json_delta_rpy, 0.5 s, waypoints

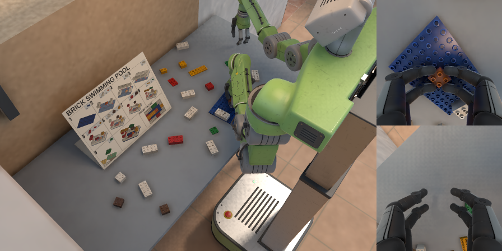R 581 -473 65, 0 0 -100, -83 56 0, 45, tips 18 -31 147, 18 30 147, -18 31 147, -18 -31 147. L 382 -146 9, 0 0 -100, -80 59 0, 12, tips 19 14 129, 18 -14 129, -18 -13 129, -18 14 129. Base. Camera -89 746 1249, 36 -43 -82, -77 -64 0

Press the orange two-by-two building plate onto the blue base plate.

{"right": {"position": {"x": -0.2, "y": 0.0, "z": 0.1}, "thumb": {"thumb_x": 0.0, "thumb_y": 0.0, "thumb_z": -0.4}, "index": {"index_x": 0.0, "index_y": 0.1, "index_z": -0.1}, "middle": {"middle_x": 0.0, "middle_y": 0.1, "middle_z": -0.1}, "ring": {"ring_x": 0.0, "ring_y": 0.0, "ring_z": -0.1}}, "left": {"position": {"x": -0.3, "y": 0.0, "z": -3.5}, "rotation": {"roll": -0.1, "pitch": -1.3, "yaw": -0.5}, "grip": 0.00, "thumb": {"thumb_x": 0.0, "thumb_y": -3.5, "thumb_z": -2.0}, "index": {"index_x": 0.0, "index_y": 5.5, "index_z": -2.5}, "middle": {"middle_x": 0.0, "middle_y": 4.5, "middle_z": -2.0}, "ring": {"ring_x": 0.0, "ring_y": -5.5, "ring_z": -2.5}}, "base": {"forward": -0.1, "left": 0.1, "turn_left": 0.0}}
